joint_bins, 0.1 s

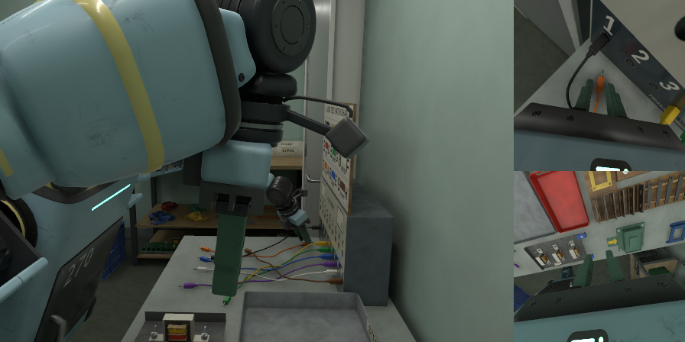R joints 151 61 -97 102 -60 116 -132, 399 -347 354, -12 1 -99, -1 -100 -1, 25. L joints 118 71 -119 83 69 -46 56, 562 588 26, 43 24 -87, 51 -86 2, 25. Torso joints 441. Base. Camera 433 -666 508, -3 98 -19, 100 3 0

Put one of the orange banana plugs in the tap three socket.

128 128 128 128 128 128 128 58 126 127 128 126 129 129 128 0 128 128 128 128
